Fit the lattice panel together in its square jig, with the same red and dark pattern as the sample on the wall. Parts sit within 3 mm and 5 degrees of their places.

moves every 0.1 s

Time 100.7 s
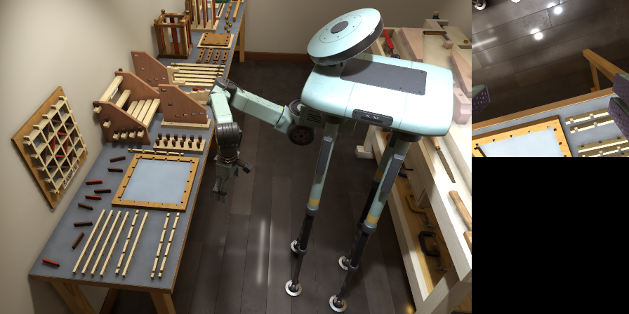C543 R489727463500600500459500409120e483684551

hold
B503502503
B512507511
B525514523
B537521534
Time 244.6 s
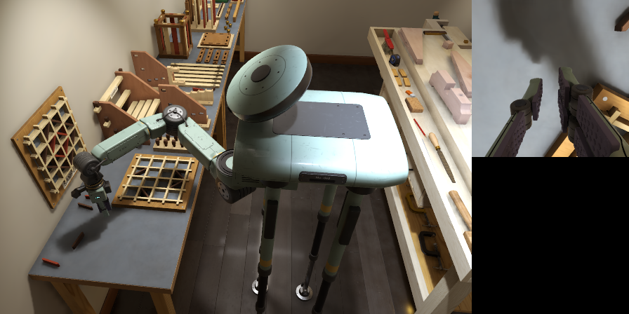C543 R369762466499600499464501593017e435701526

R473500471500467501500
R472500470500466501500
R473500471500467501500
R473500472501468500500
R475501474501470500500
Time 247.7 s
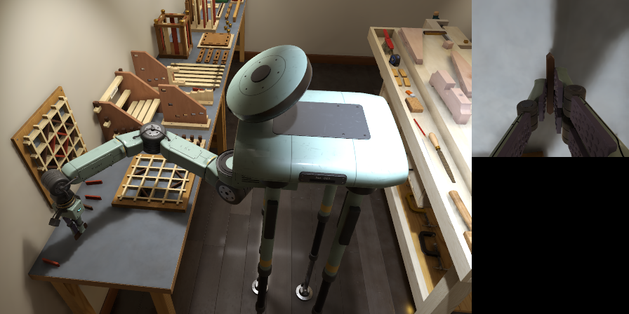C543 R352762448499600500405499532007e418705506

R546492537500512499500e533496548
R548499538500513499500e537498547
R549501539500513499500
R549500539500513498500
R550500540500514498500
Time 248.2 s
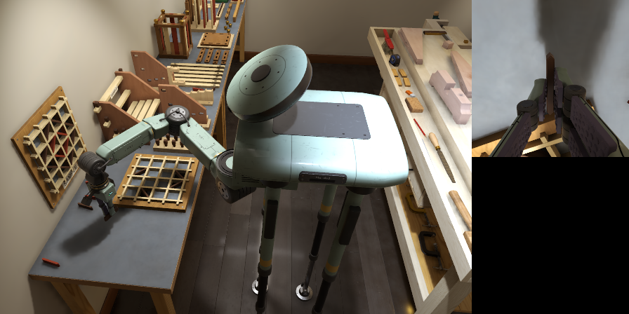C543 R374760465499600500413499550007e438703530

R550501540500514499500
R549501538500513499500
R548500538500513499500
R549500539500513499500
R547501538500512499500
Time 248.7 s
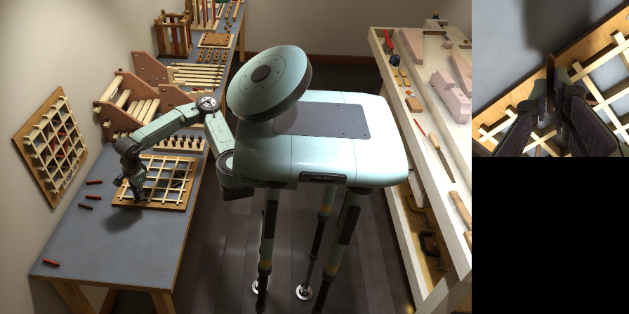C543 R402760487499600500429499570007e467701546

R543502534500511499500
R533504526500509499500
R521507516500506499500
R510508508500503499500
hold
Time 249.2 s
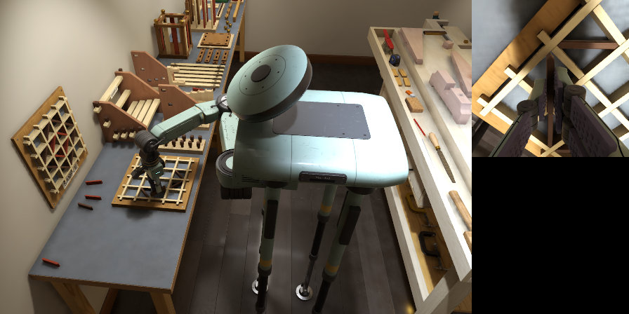C543 R414763496500600500438500578007e486703551

R501501501
hold
hold
R500501500501500501500
R500503500502500502500
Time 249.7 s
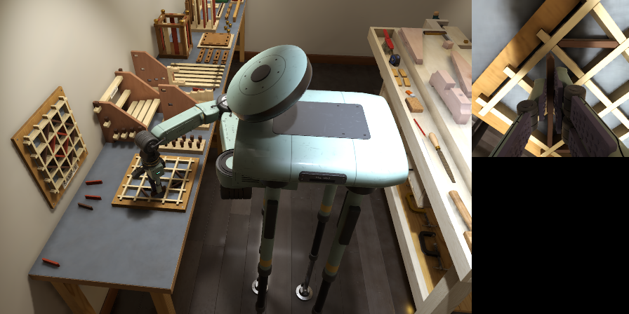C543 R414763496499600501437499578007e487703551

R500505499503500503500
R500506500
R500506500501500501500
R500506500
R500506500
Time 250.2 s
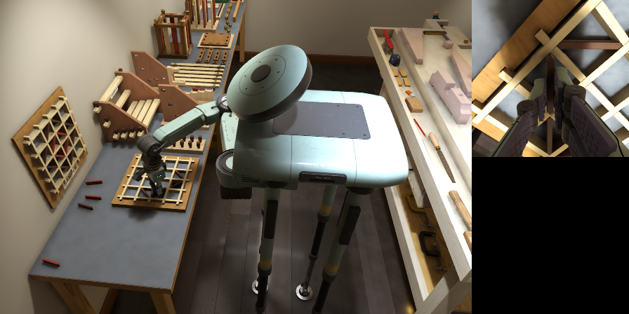C543 R414766496497600504438495578007e487703551

R500506500
R500506500
R500504500
hold
hold
